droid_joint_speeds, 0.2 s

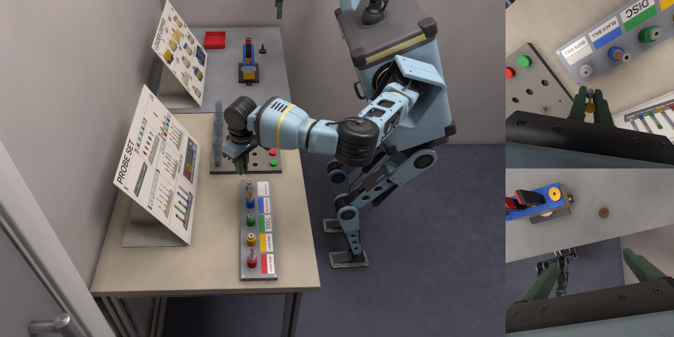R joints 24 110 19 113 115 -96 28, 380 -441 218, 0 0 -100, 0 -100 0, 110. L joints 133 58 -107 92 -82 86 -10, 536 383 86, 1 0 -100, 67 74 0, 14. Torso joints 404. Base. Camera 516 1237 935, -1 -71 -70, -100 2 0

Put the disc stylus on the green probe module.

[0.01, 0.00, 0.01, 0.00, 0.01, -0.01, 0.00, 0.00, 0.11, 0.14, -0.05, -0.06, 0.02, 0.07, 1.69, 1.00, -0.003, 0.000, 0.000, 0.00]
